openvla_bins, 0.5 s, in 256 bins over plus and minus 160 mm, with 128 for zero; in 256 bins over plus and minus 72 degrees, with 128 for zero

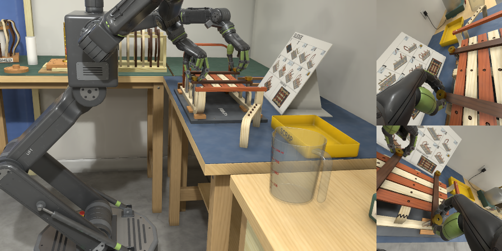R 24 -176 1413, -4 95 32, 98 10 -18, 20, tips 15 30 124, 24 65 126, 6 64 125, -10 43 56, -22 42 51. L 195 -235 1600, -3 94 33, -75 -24 62, 18, tips 14 -30 124, 24 -62 126, 5 -64 125, -10 -43 56, -22 -41 51. Base. Camera 1264, 4 -94 -33

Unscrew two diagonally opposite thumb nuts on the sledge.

127 128 128 131 65 106 11 128 126 129 128 129 128 128 129 129 128 128 128 128 128 128 128 128 128 131 65 107 9 129 130 129 128 128 128 128 128 128 128 128 128 128 128 128 128 128 128
